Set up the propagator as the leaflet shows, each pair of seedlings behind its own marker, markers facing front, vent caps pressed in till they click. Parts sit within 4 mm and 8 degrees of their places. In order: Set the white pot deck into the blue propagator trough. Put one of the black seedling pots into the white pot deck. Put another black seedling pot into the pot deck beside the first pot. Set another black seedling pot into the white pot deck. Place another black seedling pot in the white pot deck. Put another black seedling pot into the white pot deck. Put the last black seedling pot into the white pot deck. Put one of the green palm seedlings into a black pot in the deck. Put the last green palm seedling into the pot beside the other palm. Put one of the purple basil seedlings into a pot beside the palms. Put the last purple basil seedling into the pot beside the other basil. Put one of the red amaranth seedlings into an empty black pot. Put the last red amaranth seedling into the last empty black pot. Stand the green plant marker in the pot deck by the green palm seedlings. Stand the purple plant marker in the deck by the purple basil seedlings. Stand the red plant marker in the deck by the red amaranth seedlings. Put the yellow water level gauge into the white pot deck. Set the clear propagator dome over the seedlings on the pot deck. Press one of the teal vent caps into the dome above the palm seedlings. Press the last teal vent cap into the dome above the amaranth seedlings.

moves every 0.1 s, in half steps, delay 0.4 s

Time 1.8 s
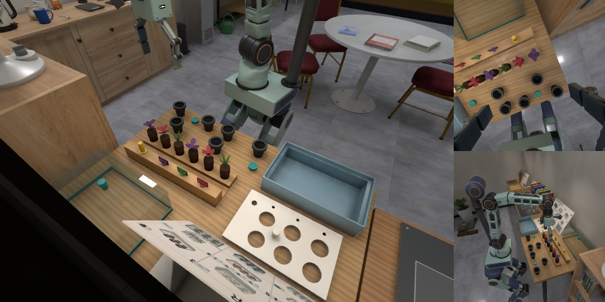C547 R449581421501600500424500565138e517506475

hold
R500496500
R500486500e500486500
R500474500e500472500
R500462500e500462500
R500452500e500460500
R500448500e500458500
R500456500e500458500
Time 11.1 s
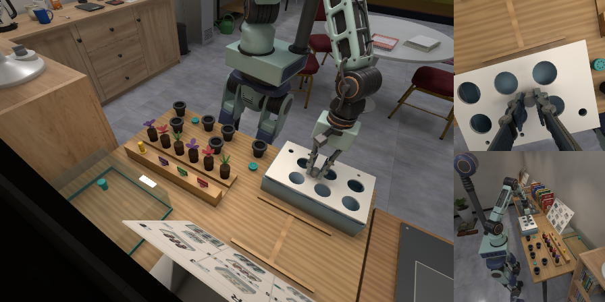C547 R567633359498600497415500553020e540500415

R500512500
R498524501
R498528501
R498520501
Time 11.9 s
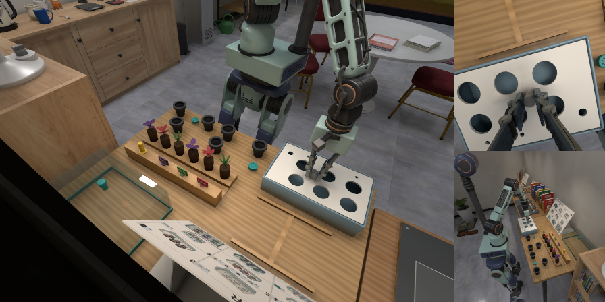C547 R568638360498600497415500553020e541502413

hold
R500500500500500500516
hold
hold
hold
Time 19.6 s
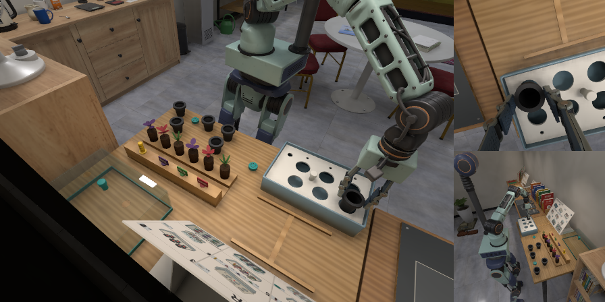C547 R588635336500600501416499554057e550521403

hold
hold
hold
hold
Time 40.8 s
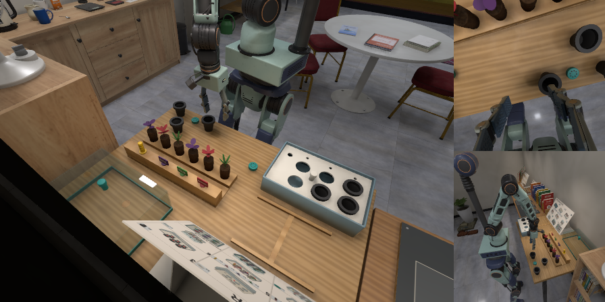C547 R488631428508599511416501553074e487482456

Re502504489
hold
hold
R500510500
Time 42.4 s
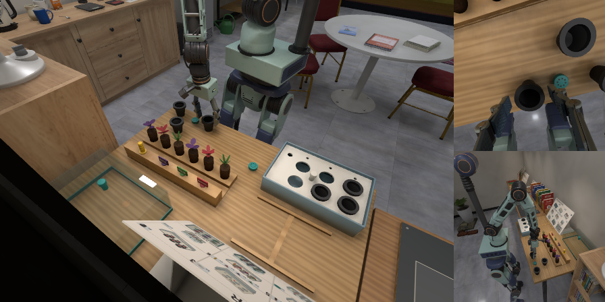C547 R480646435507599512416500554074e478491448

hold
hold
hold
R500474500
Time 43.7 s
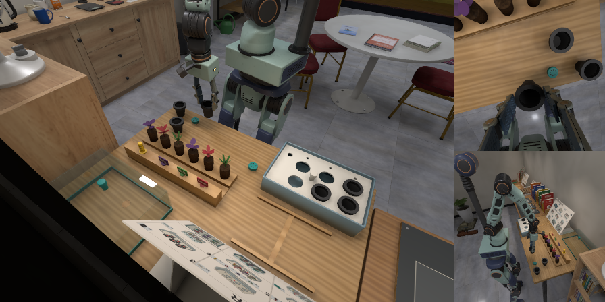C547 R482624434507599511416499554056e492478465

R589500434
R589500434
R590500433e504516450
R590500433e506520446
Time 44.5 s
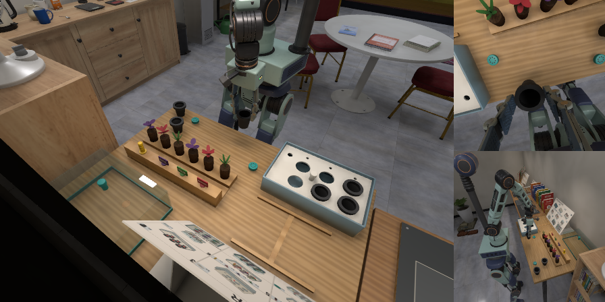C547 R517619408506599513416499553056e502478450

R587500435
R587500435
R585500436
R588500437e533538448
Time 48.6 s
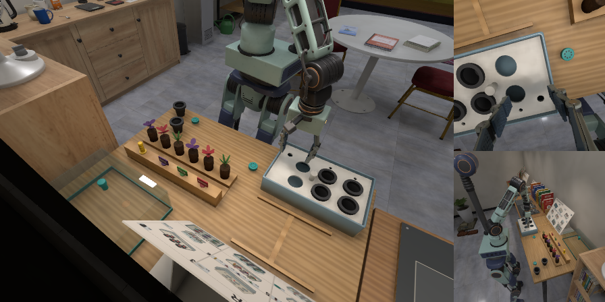C547 R552631377506599509415500553074e514496419

R405500551499502503500e464480544
R403500552498502504500e463482547
R405500551
R405500551499500503500
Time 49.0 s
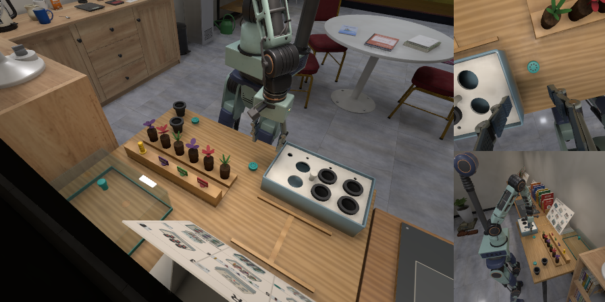C547 R531631388505600507415501553074e504490429

R403500552499500503500
R403500552498500504500
R403500552
R406500553499500503500
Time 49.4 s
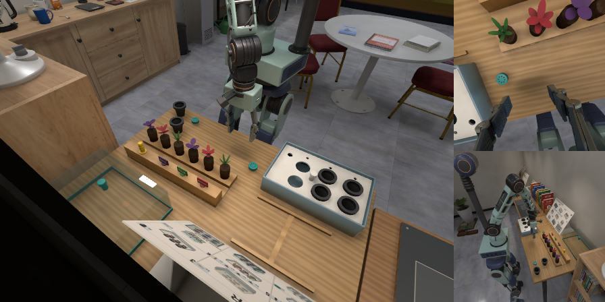C547 R510631399504600505415501553074e496486439

R405500551499500503500
R405500551498500504500
R401500553e462506555
R403500552499500503500
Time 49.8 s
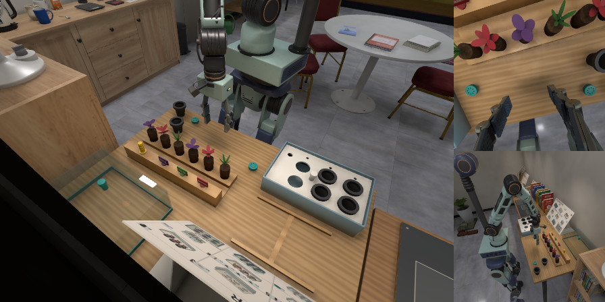C547 R488631411503600503415501553074e488484450

R406506550497500502500
R424524541
R440542533
R465546515
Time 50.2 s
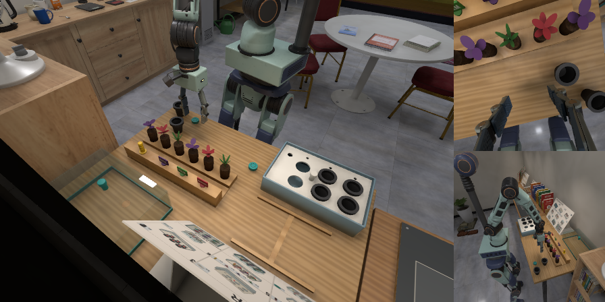C547 R468631422502600502415501553074e480484462

R489536505
R500520500
hold
hold
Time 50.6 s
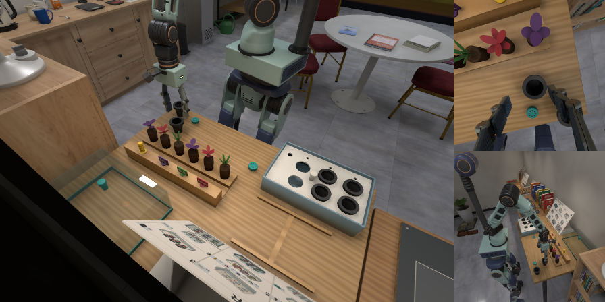C547 R450636431502600500415502553074e471490469

hold
R502510499
R502520499
R501524497501502502500
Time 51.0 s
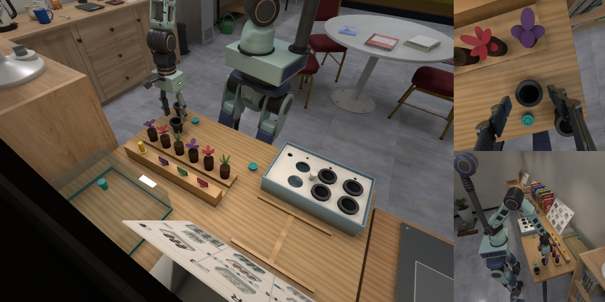C547 R449641432501600500415501553074e468493467

R499518498
R500512500
hold
R500502500
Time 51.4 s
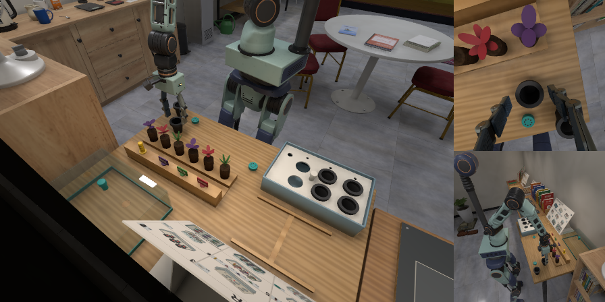C547 R449643432501600500415501553074e467494465

hold
R500500500500500500469
hold
hold
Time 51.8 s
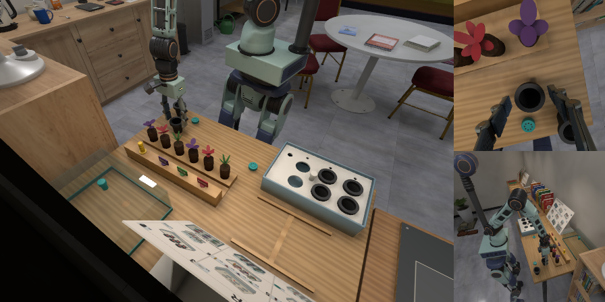C547 R449646432500600500416500554074e466496462

hold
hold
hold
hold
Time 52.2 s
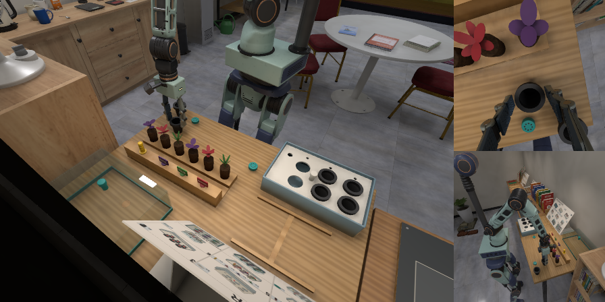C547 R449646431500600500416500554057e466496462

hold
R500476500
R502448499
R507424496
R515416490
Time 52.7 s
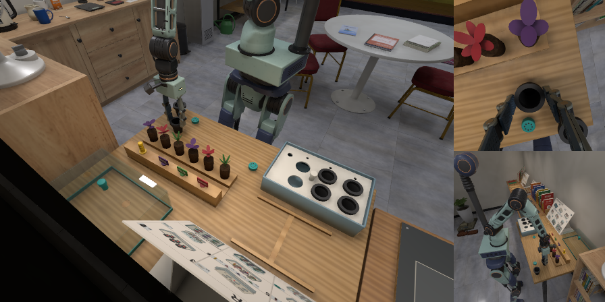C547 R449646431500600500416500554056e466496462

R541436471
R567464453e540474489
R581486441
R585494439
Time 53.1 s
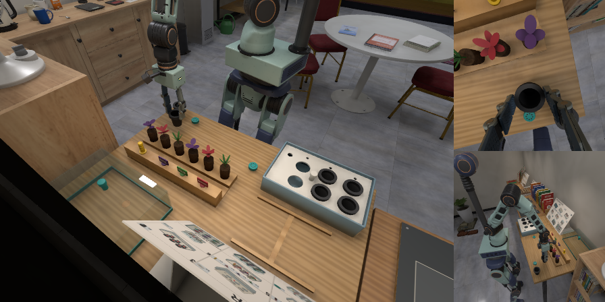C547 R450634431499600500416499554056e472489468

R585498439
R587500440
R588500437
R586498438
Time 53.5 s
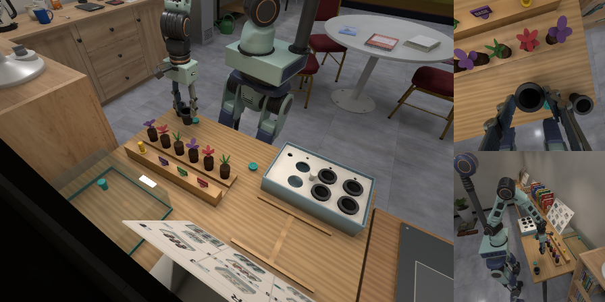C547 R464626421499600501416499554056e482483466

R586498438
R587498440e524506459
R587500440
R583500440
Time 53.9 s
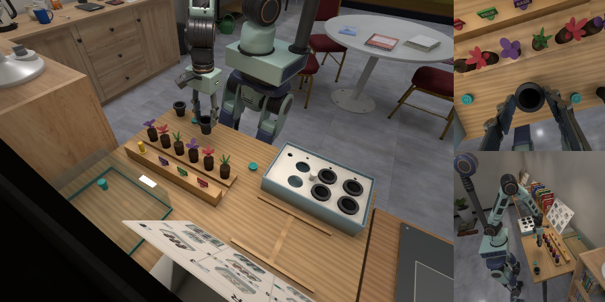C547 R483626407499600501416499554056e489482455

R585498439
R587498440
R587498440
R586498438
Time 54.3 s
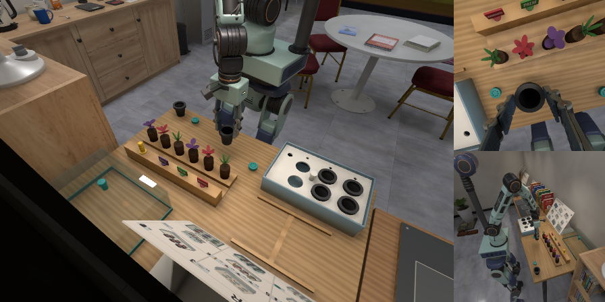C547 R502626394499600501416499554056e495483444

R585498439
R586500441e529526456
R587500440
R583498440
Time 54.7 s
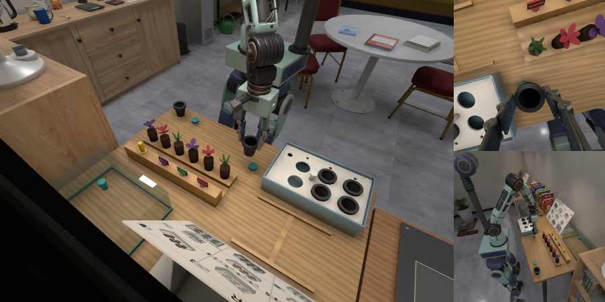C547 R521626381499600501416499554056e503486434

R578498443
R567498453
R551498465
R533500477
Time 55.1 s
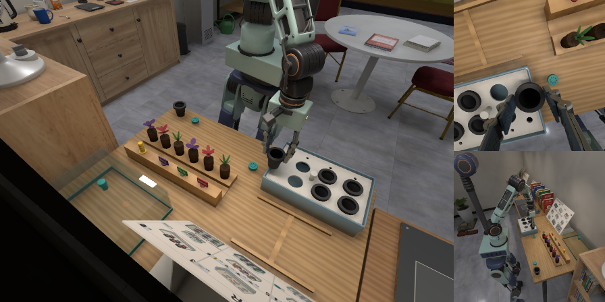C547 R540625368499600501416499554056e510492423

R517500489
hold
R500500500
R500500500499498498500
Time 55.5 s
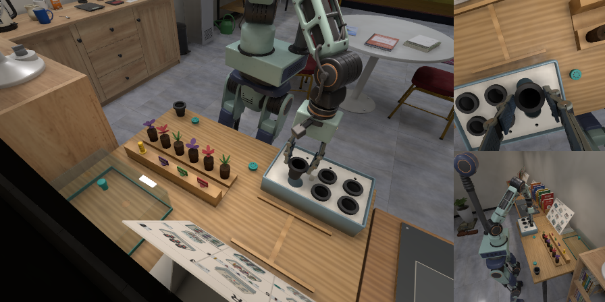C547 R553625358499600501416499554056e518498416

R500500500
R500500500500500500500
R500502500
R500520500
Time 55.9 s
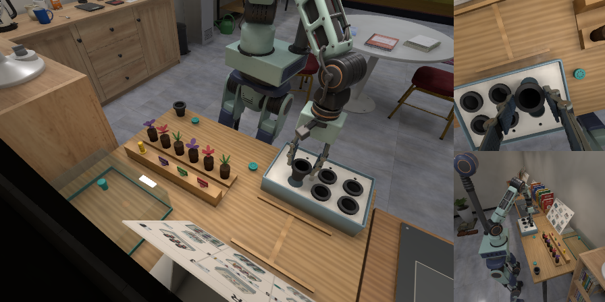C547 R555625357500600500416499554056e519499415

R500540500
R500558500
R499562498e502534473
R497552499
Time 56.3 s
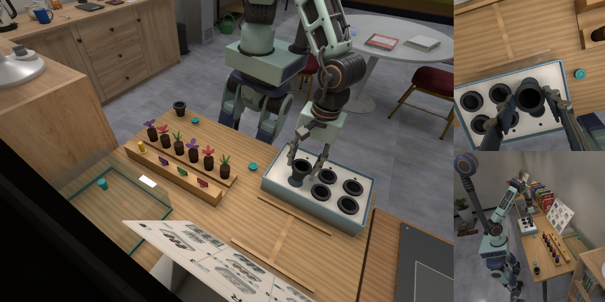C547 R555626357500600500415500553056e519499415

R497534499
R501520502
R502508499500500500511
R500502500
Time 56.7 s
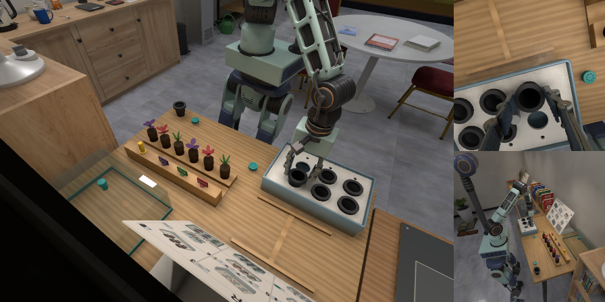C547 R555638357500600501415499553056e520505410

hold
hold
hold
hold
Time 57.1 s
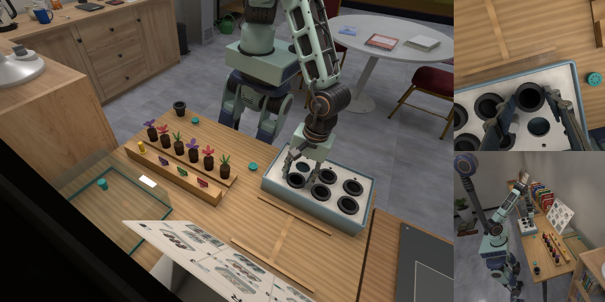C547 R554642357500600501415500553061e521508408

R496476505
R485454514500500500507
R461456536
R439476557
R426492571
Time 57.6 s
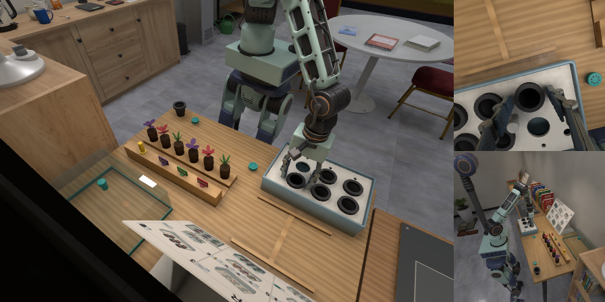C547 R554641358500600501415499553067e521508408

R422502575e459464543
R419506578e459468543
R419506578e463472542
R421506577e467474542
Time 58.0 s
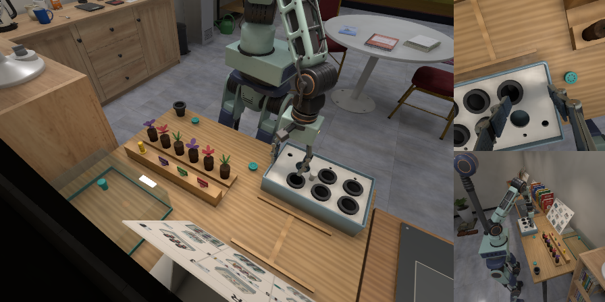C547 R545634367500600500415500553074e516499416

R422506575e467478542
R422506575e467480542
R419508578501500502500e467482542
R421506576e466486540
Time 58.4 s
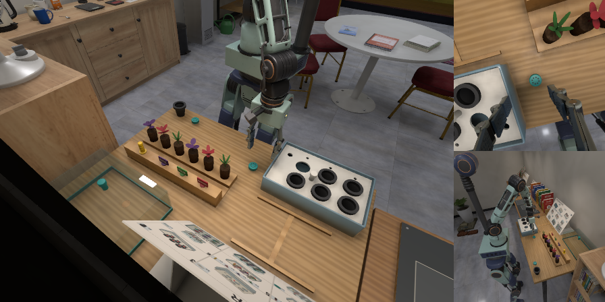C547 R527635384500600500415500553074e507491425

R421506577
R421506577
R419506578
R421506577
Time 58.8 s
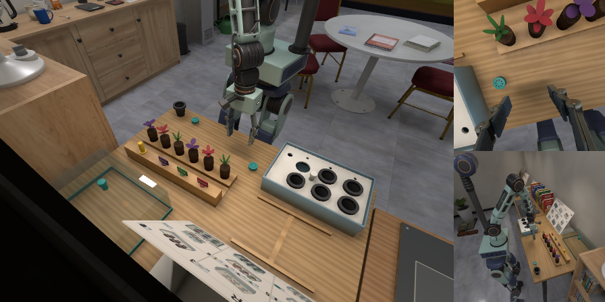C547 R510636401500600500415500553074e500487435

R421506577
R419506578
R419506578
R421506576
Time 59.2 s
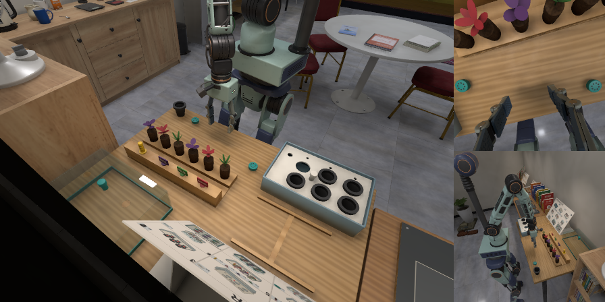C547 R492637417500600500415500553074e492484445

R421506577
R421504577e461510580
R421504577
R426504571
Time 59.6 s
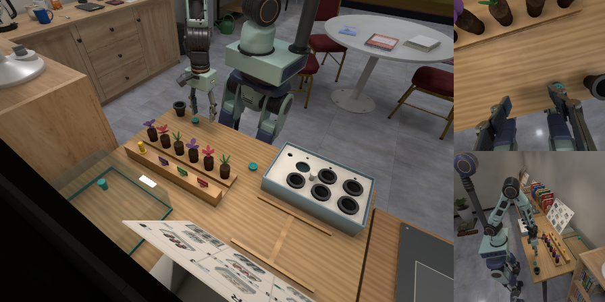C547 R475639434501600500415501553074e482485457

R432504565
R450504548
R465502531
R484500515
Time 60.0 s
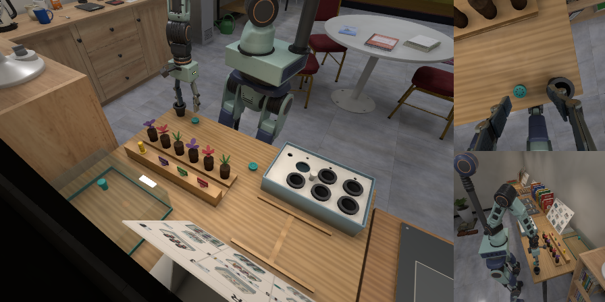C547 R457640451501600500415501553074e473487475

hold
hold
hold
R500512500
